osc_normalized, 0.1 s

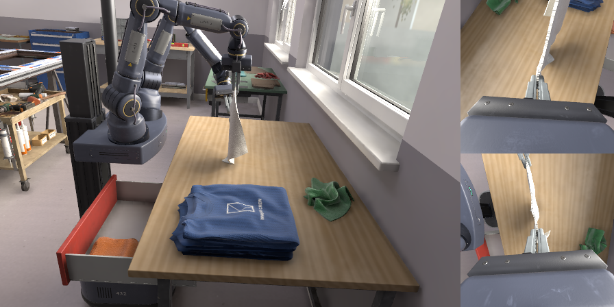R 478 -114 1151, 4 20 -98, 100 -3 3, 3. L 468 91 995, 24 -58 -78, -95 -29 -8, 3. Base. Camera 425 -1348 1421, 4 91 -41, 100 -1 7

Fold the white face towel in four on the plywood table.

[-0.018, -0.013, -0.012, 0.045, 0.001, 0.000, 0.98, -0.005, 0.028, 0.058, 0.063, 0.017, -0.041, 1.00, 0.000, 0.000, 0.000]
